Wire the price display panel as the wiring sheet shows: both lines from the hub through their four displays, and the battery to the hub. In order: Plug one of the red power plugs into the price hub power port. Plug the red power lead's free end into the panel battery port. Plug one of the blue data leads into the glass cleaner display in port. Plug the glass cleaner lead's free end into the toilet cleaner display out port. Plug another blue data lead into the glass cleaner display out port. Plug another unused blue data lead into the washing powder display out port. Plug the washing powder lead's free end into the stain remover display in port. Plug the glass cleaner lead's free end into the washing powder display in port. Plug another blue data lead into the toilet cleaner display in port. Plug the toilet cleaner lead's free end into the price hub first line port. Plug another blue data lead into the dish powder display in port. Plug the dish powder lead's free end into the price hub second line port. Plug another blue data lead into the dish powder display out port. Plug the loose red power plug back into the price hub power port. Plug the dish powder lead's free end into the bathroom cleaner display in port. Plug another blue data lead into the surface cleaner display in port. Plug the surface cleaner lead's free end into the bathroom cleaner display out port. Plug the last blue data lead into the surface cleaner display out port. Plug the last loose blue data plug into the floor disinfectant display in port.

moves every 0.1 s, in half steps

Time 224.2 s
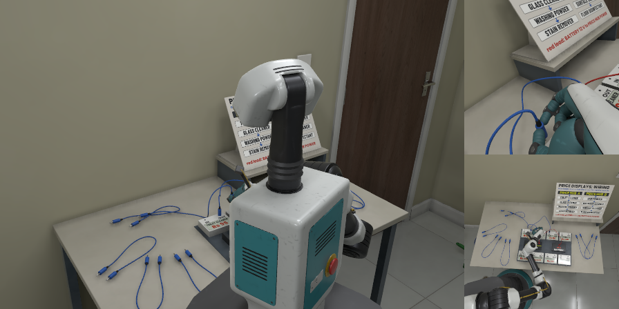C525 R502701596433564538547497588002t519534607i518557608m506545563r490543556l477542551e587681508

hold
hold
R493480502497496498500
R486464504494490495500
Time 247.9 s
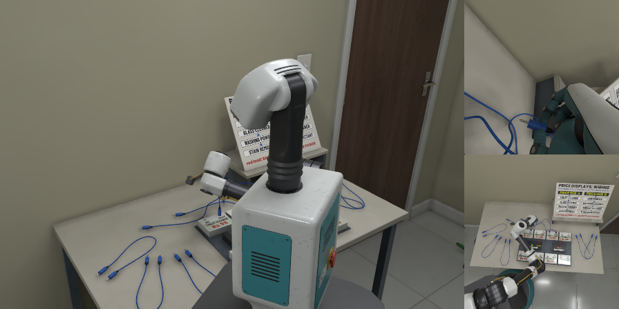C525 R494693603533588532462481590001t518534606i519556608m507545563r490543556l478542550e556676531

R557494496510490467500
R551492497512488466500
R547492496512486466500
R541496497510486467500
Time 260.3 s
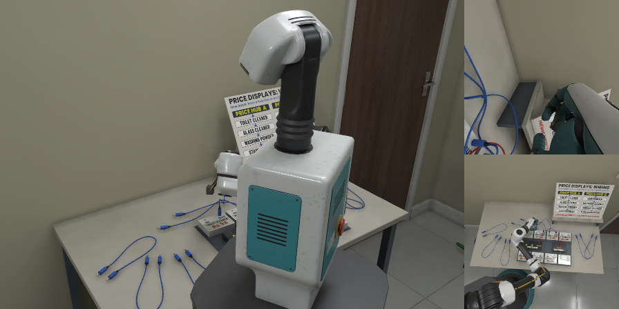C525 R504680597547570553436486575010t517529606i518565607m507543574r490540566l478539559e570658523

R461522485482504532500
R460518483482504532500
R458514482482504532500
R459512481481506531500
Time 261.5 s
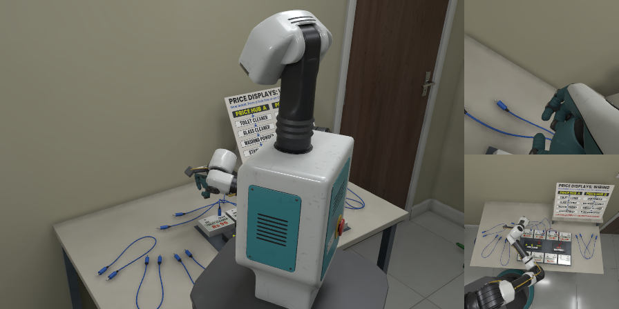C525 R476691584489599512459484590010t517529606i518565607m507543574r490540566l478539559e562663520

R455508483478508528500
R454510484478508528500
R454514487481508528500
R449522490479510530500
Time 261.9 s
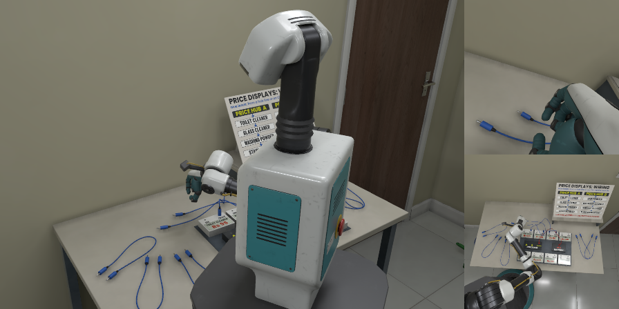C525 R465694580470595498467491594010t517529606i518565607m507543574r490540566l478539559e557666518

R448534492479510527500
R448548495483510522500
R451562497488508519500
R463562499493506512500
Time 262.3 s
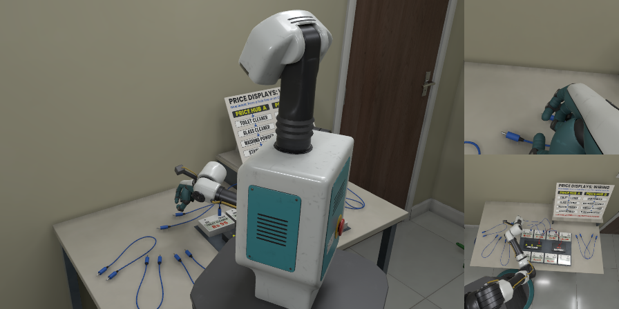C525 R454704579454588489474499597010t517529606i518565607m507543574r490540566l478539559e548670513

R477548497496504505500
R490526497499502502500
hold
hold
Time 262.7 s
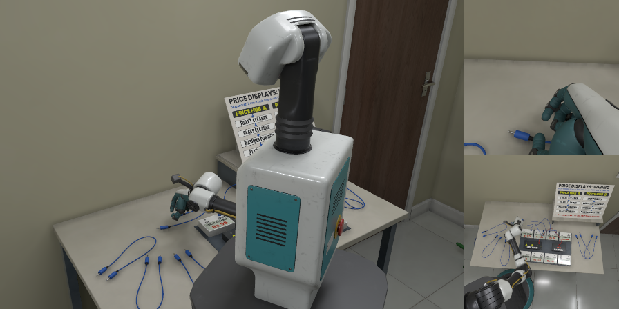C525 R451711579451587488476500597010t517529606i518565607m507543574r490540566l478539559e543672510

hold
R500496497
R497498498
R488506496502498501500
R481514492502496501500
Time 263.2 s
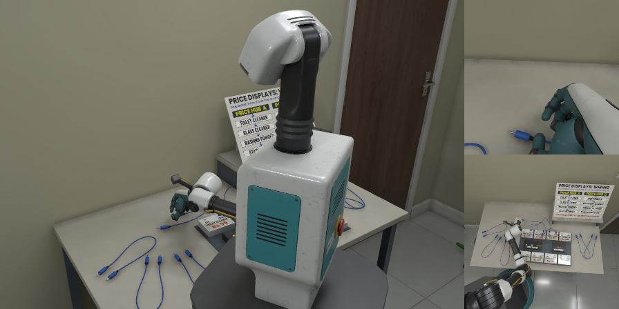C525 R450711579451587488476500597010t517529606i518565607m507543574r490540566l478539559e542672509

R475522490502494501500
R476526491500494500500
R484530495499494502500
R490530497
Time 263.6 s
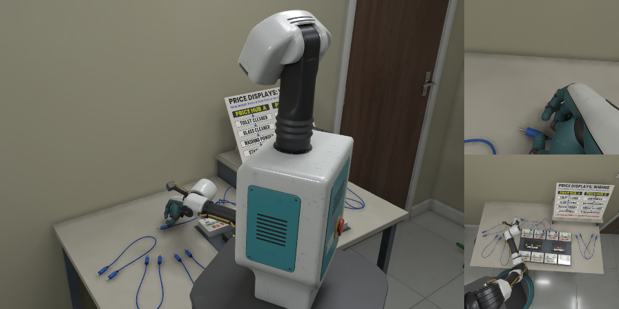C525 R445717577451586486471500596010t517529606i518565607m507543574r490540566l478539559e537673508

R495524496
R498518496
R500514497
R500512497
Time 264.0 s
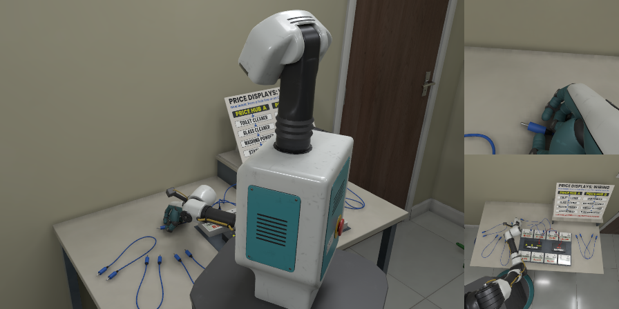C525 R445722577451586485471500596010t517529606i518565607m507543574r490540566l478539559e535673507

R500508497
R501506498
hold
hold
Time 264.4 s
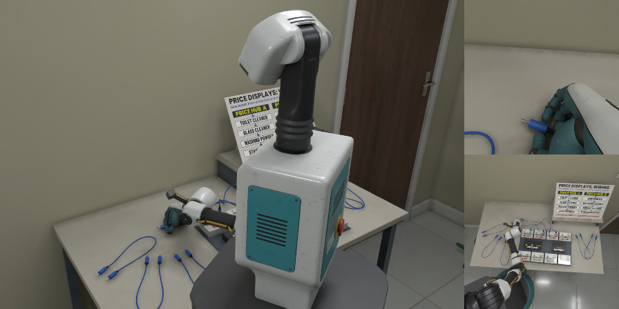C525 R445724577451586485471500596010t518529606i518565607m507543574r490540566l478539559e535673506

Rt500504500i501495500
hold
Rt500504500
Ri500495500
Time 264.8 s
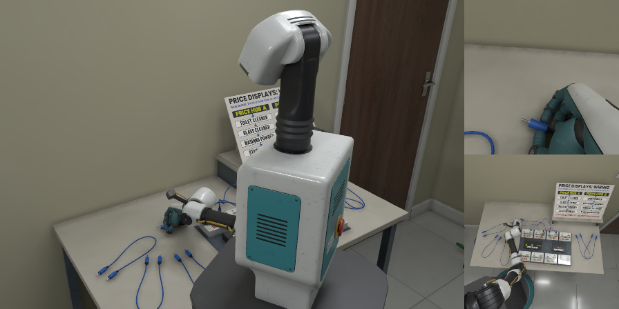C525 R445724577451586485471500596004t518533606i519560607m507543574r490540566l478539559e535673506

Rt499502500
Rt499501500i500498500
Rt500503498i501496498m500500499r500500499
Rt501508496i502492496m500500497r500500497l501500498
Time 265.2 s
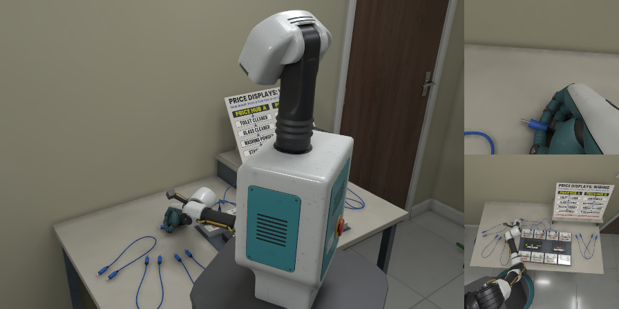C525 R445724577451586485471500596002t518534606i518558608m507543574r490540566l478539559e535673506

Rt501511494i502489494
R500492497t500507497i501492496m500500497r500500497l501501497
R500482497t500504499i500495498m500500497r500500497
R498468499m500500497r500500497l500500498
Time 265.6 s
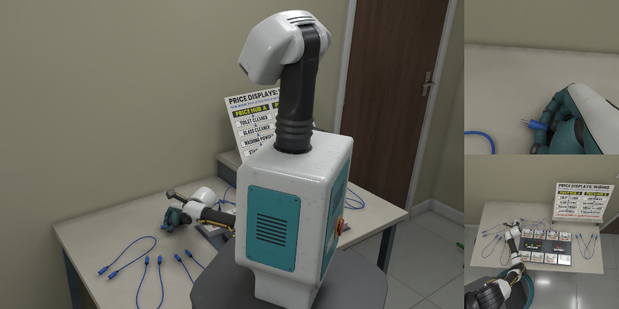C525 R445723577451586485471500596000t518535606i519556607m507543570r490540562l479540556e535673506

R500458500t500505498i501495498m500500497r500500497l500500498
R501446498m500500497r500500497l500500498
R500444497m500500497l500501498
R500460497m500500497r500501498l500501498
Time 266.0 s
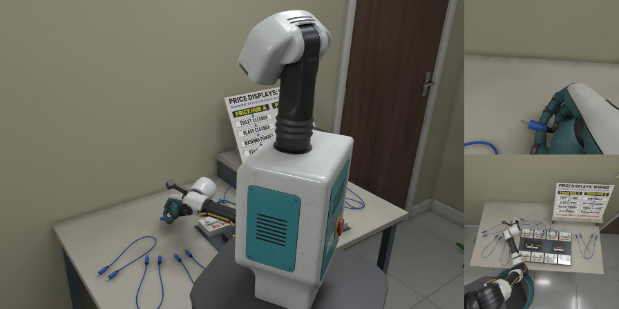C525 R445715577451586485471500596001t517534606i519557608m507543566r490540559l479540554e537673508

hold
Rm500501498r499501498l500501498
hold
hold
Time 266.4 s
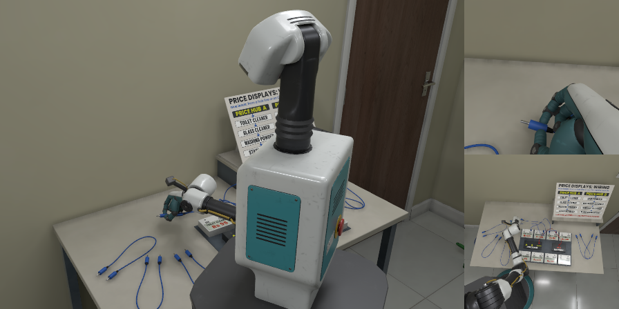C525 R445712577451586485471500596001t517534606i519557608m507544563r490541556l478542551e538672509

R507474498502500497500m500501500r500502499
R518452499506502492500
R540434504510506485500
R562434505513510477500t501506498i501494497
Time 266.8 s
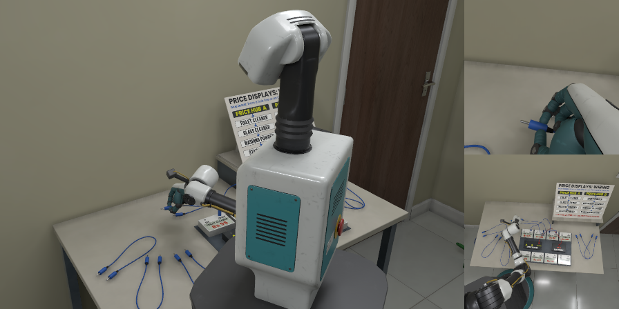C525 R449705578456589489473498596002t517534606i519557608m507545563r490543556l478542551e541672510

R574440510517512472500t501507497i501493496
R579450513518512471500t501508496i501492496
R577458515519512469500t501509495i502491495
R576462517519514469500t501510495i502490494
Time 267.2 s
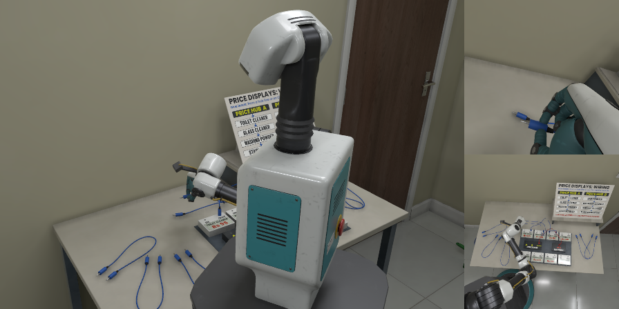C525 R468693582477597506481489598001t517535606i519556608m507545563r490543556l478542551e550669514

R575464518521514470500t501511495i502489494
R575464518521512470500
R574466520521512470500
R571466520519512469500
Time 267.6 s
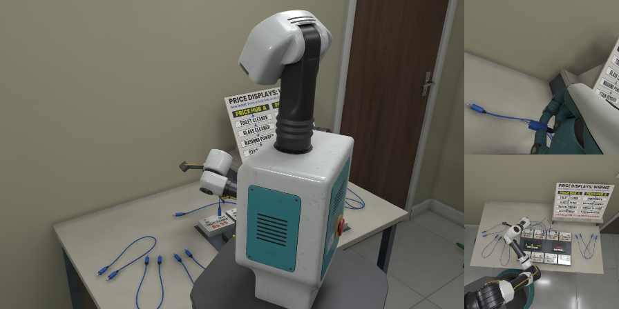C525 R484687587498598522487478597001t517535606i519556608m507545563r490543556l478542551e557667517

R571466520520510468500
R568466520520508468500
R565470521520508468500
R562470521519508469500
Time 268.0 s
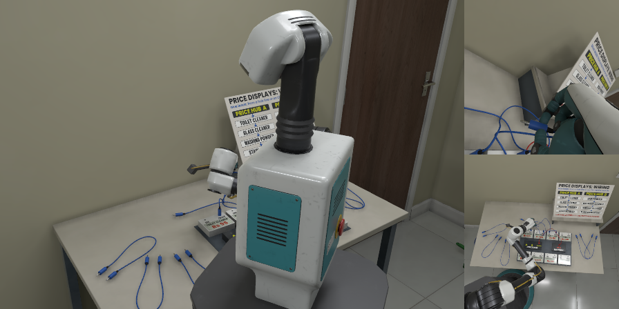C525 R497681591518592533487469594001t517535606i519556608m507545563r490543556l478542551e564663520

R561472523518506468500t502510495i502490495
R559474526516504467500t501507497i501494497m500500499
R555480528516502467500t501505498i501495498
R553482529516500464500i501495497
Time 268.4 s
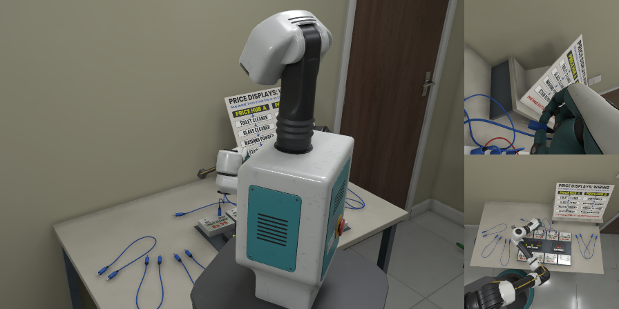C525 R512676598542579544480460590001t518535606i519556608m507545562r490543556l478542551e570657524

R551486532513498464500
R548494536510496465500
R547500540508492463500
R545506543507490465500
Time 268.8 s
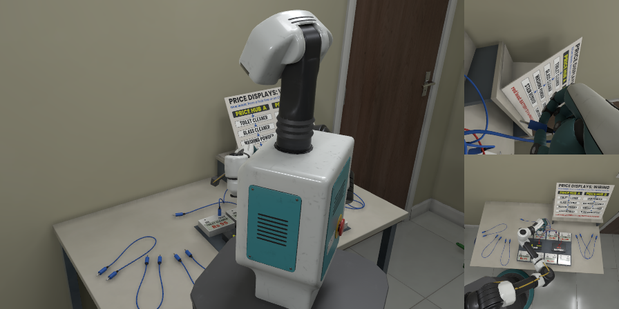C525 R523674607558563551466461586001t518535606i519556608m507545562r490543556l478542551e576651527

R547514547504488465500
R548524548500486467500
R551534548495484468500
R554542548491482470500
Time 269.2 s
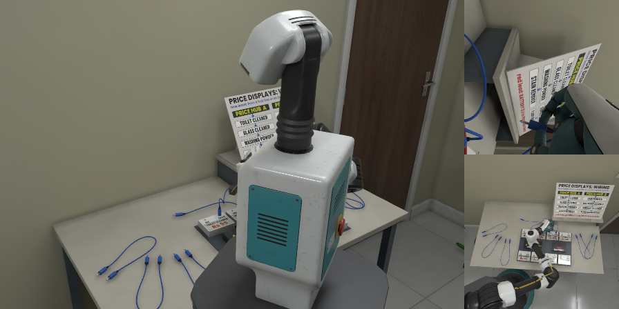C525 R534680617566548557449472582001t518535606i519556608m507545562r490543556l478542551e581643530

R560552547488480473500t501506497
R563558542485480478500t501507497i501493496
R562562534482482484500t501508496i501492495
R557560525481486488500t501509496i501491495
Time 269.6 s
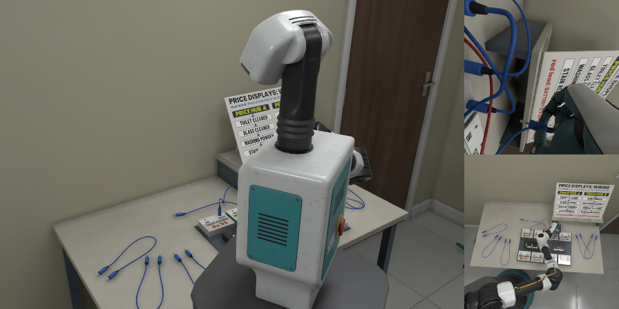C525 R547693626565545561436490576001t518535606i519556608m507545562r490543556l478542551e586637532

R544552515485488493500t501511495i501490494
R532540505487492497500t501512494i502489494
R516520500
Rt501508496i502492496
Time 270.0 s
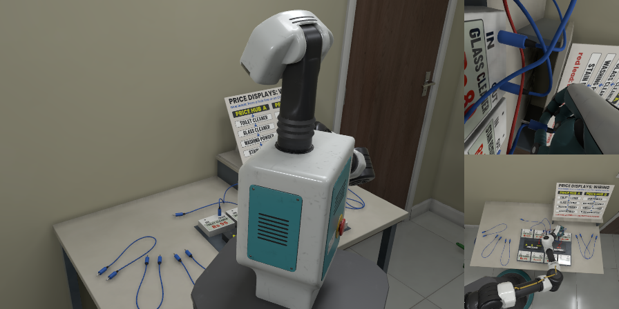C525 R553701628564548560432497574001t517535606i519556608m507545562r490543556l478542551e588637531

Rt501505498i501495498
R498496499
hold
R498500499499500502500i501495497
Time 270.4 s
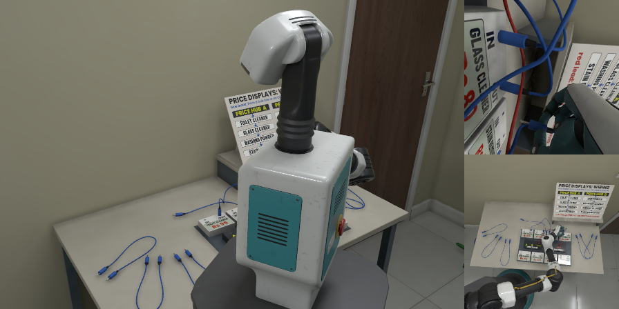C525 R553701628564548560432497574001t518535606i519556608m507545562r490543556l478542551e588637531

R496508499498500506500
R496516499498500506500
R496520499
R497518498
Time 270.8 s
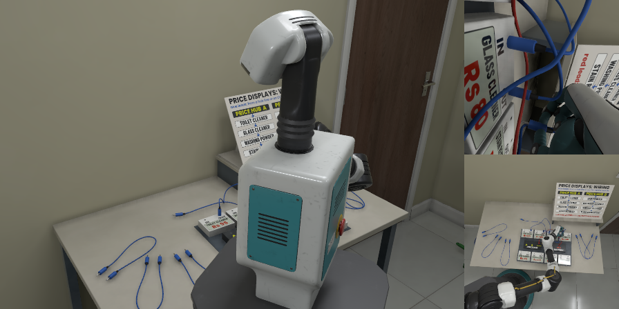C525 R553705628562551560433496574001t518535606i519557608m507545562r490543556l478542551e586640529

R497514498
R497508498
hold
hold
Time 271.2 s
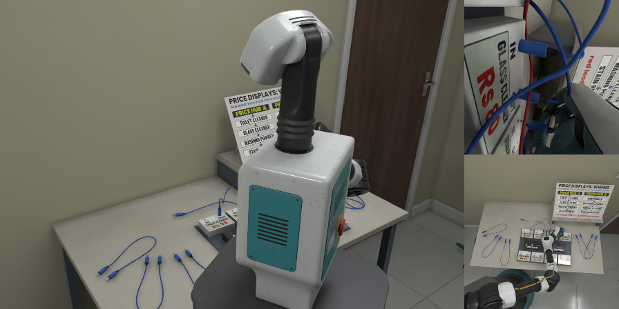C525 R553707628562551560433496574001t518535606i519557608m507545562r490543556l478542551e585644527

hold
R501476498506500505500t501506497i501493496
R504456495513500513500t501507497
R506444492521500519500
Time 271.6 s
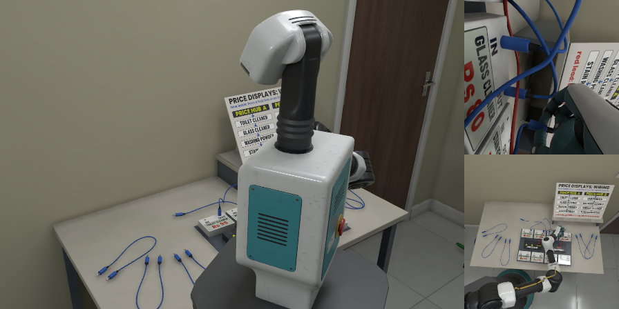C525 R553702628559551563433487573001t518535606i519556608m507545562r490543556l478542551e588639529

R509446489525502523500t501508496i501492495
R510450487529502525500t501509495i502491494
R511454486529500525500t501511495i502490494
R512458484529500525500t501512493i502489493
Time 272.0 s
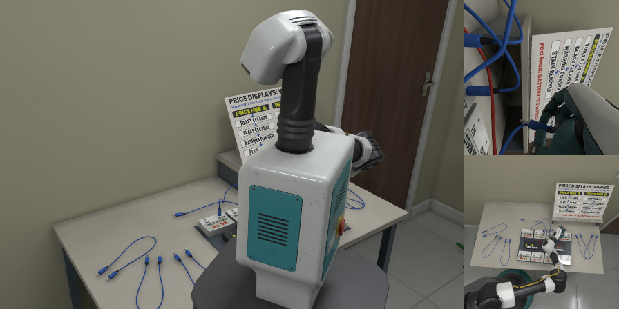C525 R555693626551548571437465569001t518535606i519556608m507545562r490543556l478542551e592626533

R514462483527502527500t501514493i502487493
R515466481529502528500t502515492i502486492
R516468480530502526500i501486491
R519470479529502525500
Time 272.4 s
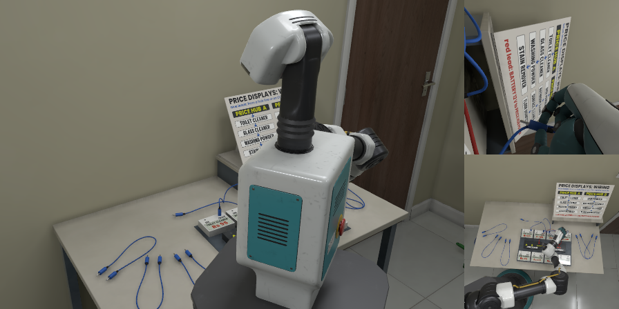C525 R558687622543541580447440560000t517535606i519556608m507545562r490543556l478542551e594624533

R516472480529500525500
R515476481525500523500t503514492i503488492
R511482486519502515500t502513493i502489493
R500492497501502498500t502508496i502493496
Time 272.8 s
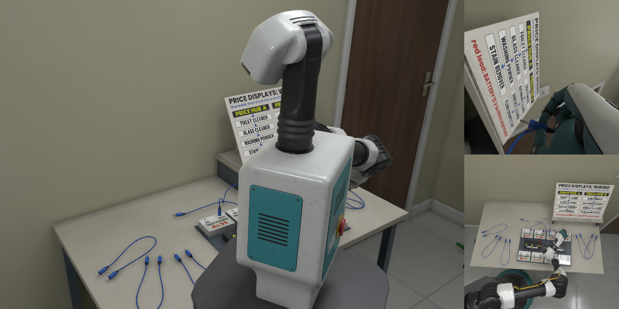C525 R562682619538533587458423548000t517535606i521556608m507545562r490543556l478542551e596627529

R487504510484500482500t501507497i500494497
R479512517473500473500
R478516518471500472500
R478520518471500472500t502508496i502493496
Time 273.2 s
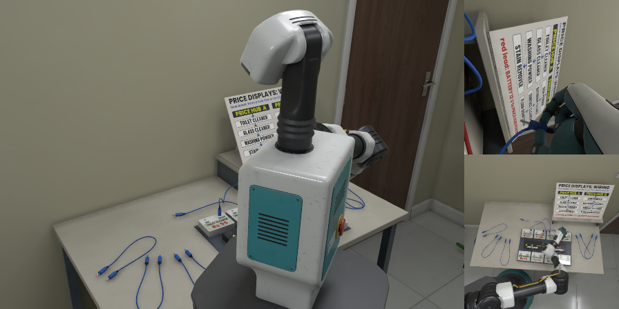C525 R558686622544541580446441560001t517535606i518556608m507545562r490543556l478542551e594622533

R481522518473500473500t502509495i502491495
R481524518473500473500t502511494i502490494
R480526515471500472500t502512493i502488493
R483526512471500472500t501514492i502487492
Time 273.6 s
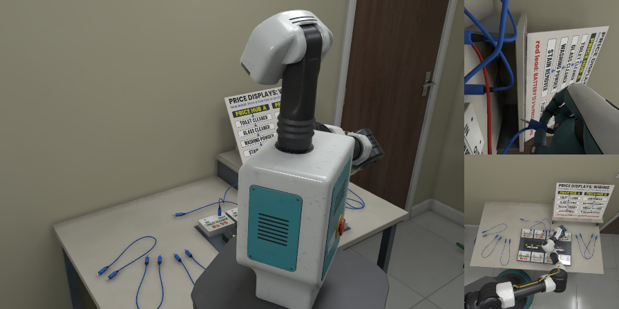C525 R555692626553546571437466570000t518535606i519556608m507545562r490543556l478542551e592625534

R484528510473500473500t502515492i503486492
R488528509474500475500
R489528507477498477500i503486491
R492528504481498482500
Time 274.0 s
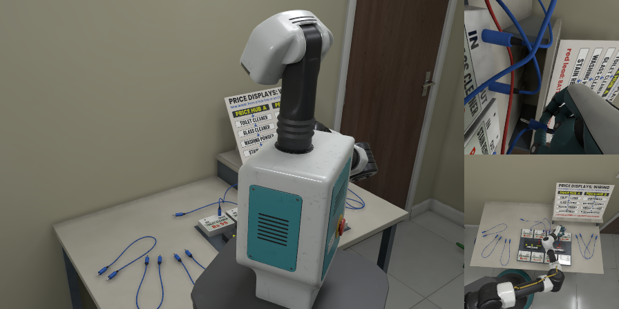C525 R553699628562548562433490574000t518535606i519556608m507545562r490543556l478542551e589633532

R494528501487500487500
R496516499t501513493i502488493
R497504498498500499500t501509496i502492496
Rt501507497i501494497
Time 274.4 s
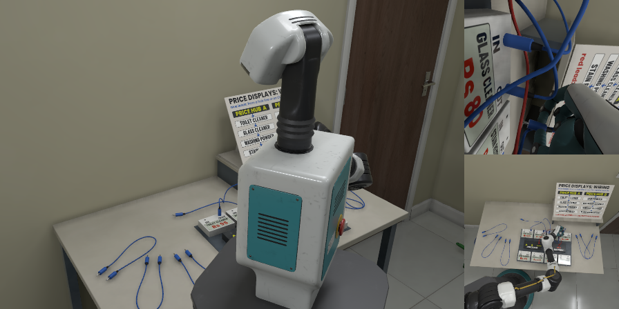C525 R553702628564548560433496574001t518535606i521556608m507545562r490543556l478542551e586640529

Ri499494496
hold
hold
hold
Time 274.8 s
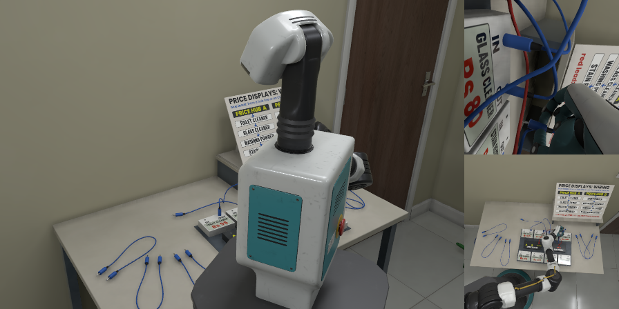C525 R553702628563549560433496574001t518535606i519556608m507545562r490543556l478542551e586640529

R498506499
R497516498498498499500t501506497i500494497
R498520496
R497512498
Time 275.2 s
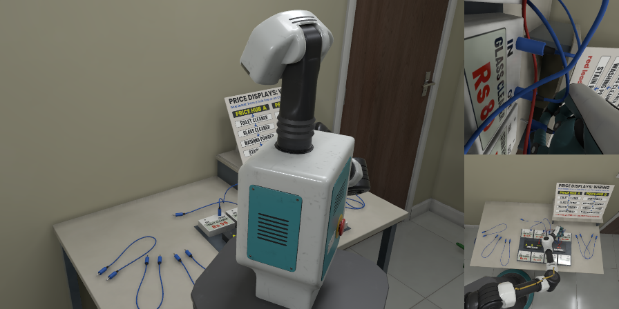C525 R553706628563549560432497573001t518535606i519556608m507545562r490543556l478542551e585643528

R498506499i501495497
Rt500505497
hold
Rt500505498
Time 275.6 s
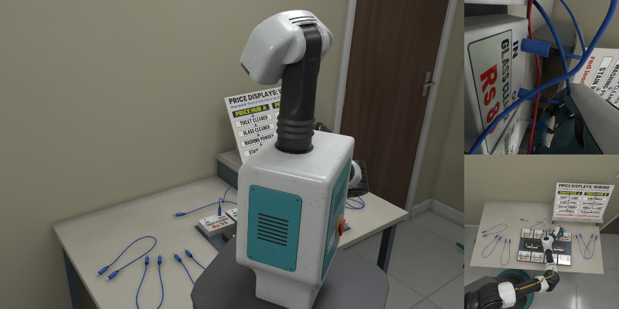C525 R553707628563549560432497573001t518535606i519556608m507545562r490543556l478542551e584645527

hold
hold
R500496497501502498500
R501500498
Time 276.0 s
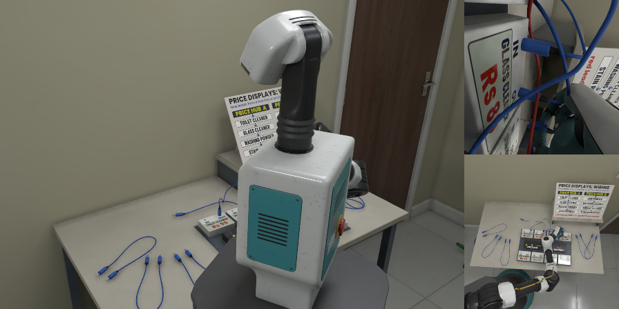C525 R553707628564548560433497574001t518534606i519556608m507545562r490543556l478542551e584645527

R498502499501502498500
R498504499
R498506499
hold
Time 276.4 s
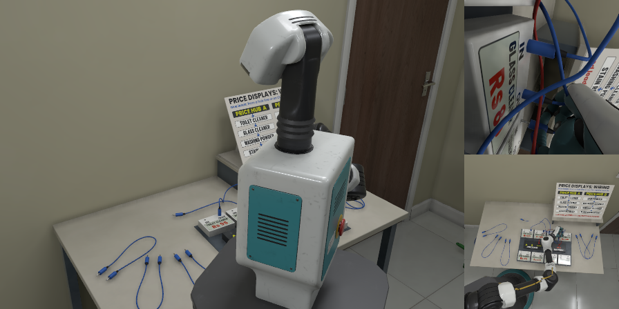C525 R553708628564548560433497574001t517534606i519556608m507545562r490543556l478542551e583647526

R500502497t501506497
R501502498t501507497i501493497
Rt502508496i502492496
Rt502509496i502491495
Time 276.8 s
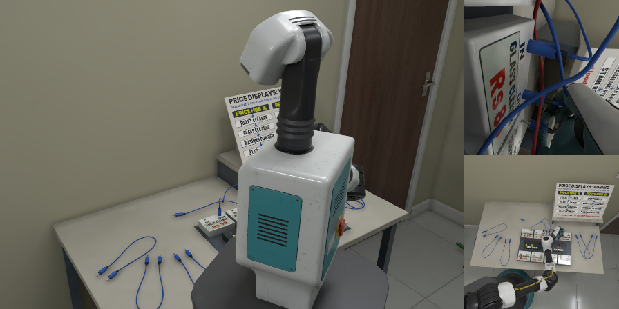C525 R553708628564548560433497574001t517535606i519556608m507545562r490543556l478542551e583647526

R500500497t502511495i502490494
R501492498i501489494
R501484498t503512494
R498484499t502510495i502491495
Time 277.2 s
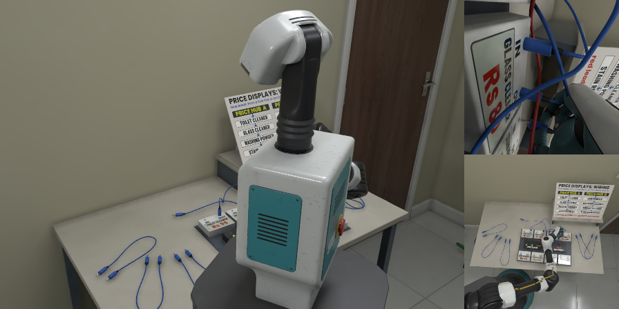C525 R553707628564548560433497574001t518535606i519556608m507545562r490543556l478542551e584646527

Rt501506497i501494497
Rt501505498i501495498
hold
hold
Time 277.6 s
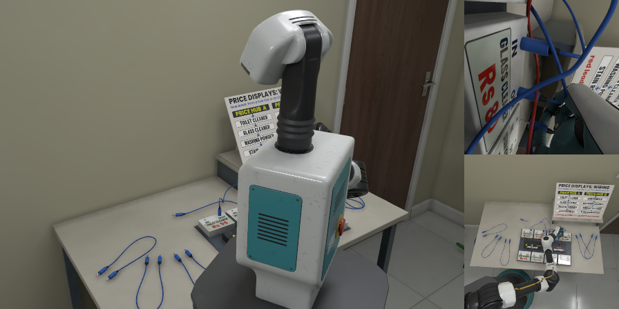C525 R553706628564548560433497574001t518535606i519556608m507545562r490543556l478542551e584645527

R498496499
R500498503498500499500
R502500504498500496500
R500502503
R498504499
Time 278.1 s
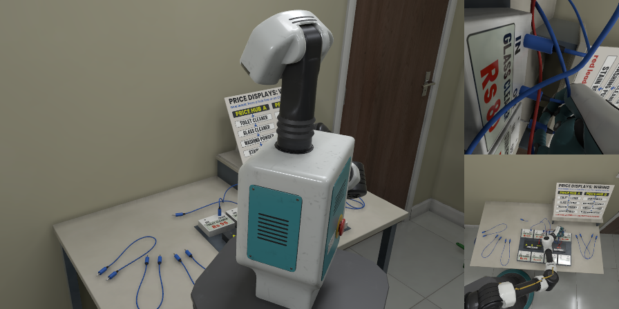C525 R554707629565547559433499574001t518535606i519556608m507545562r490543556l478542551e583646527

R498504499
R498504499
R498502499
hold
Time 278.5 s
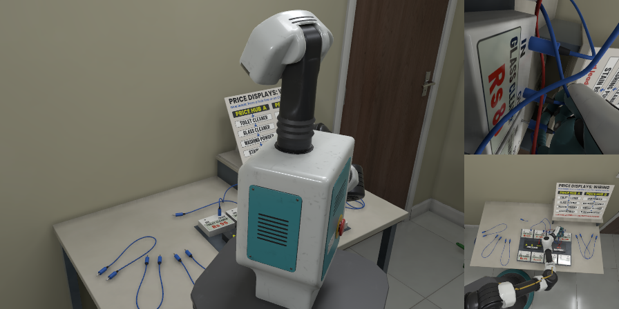C525 R553708629565548559433499574001t518535606i519556608m507545562r490543556l478542551e582647526

Rt500507497i501493496
Rt500509496i501492495
Rt501510496i502491495
R498498496502500501500t502516492i503485491m500500502r500500501l500500501
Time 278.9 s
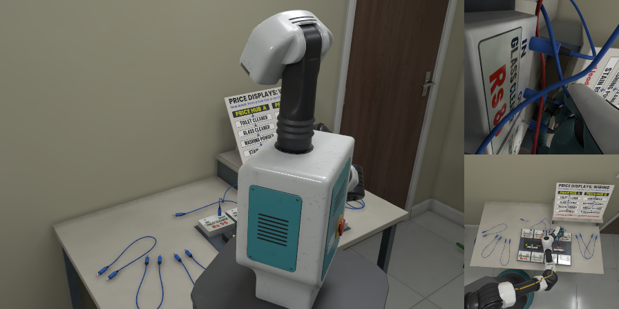C525 R553708629565548559433499574001t517535606i518556608m507545562r490543556l478542551e582647526

R495498491503498505500t503523485i505478484
R495500491504498508500t504526482i505476481m500500501
R496504492504500508500l501500500
R498506493502500507500t505526481i506475480m500500499r500500499
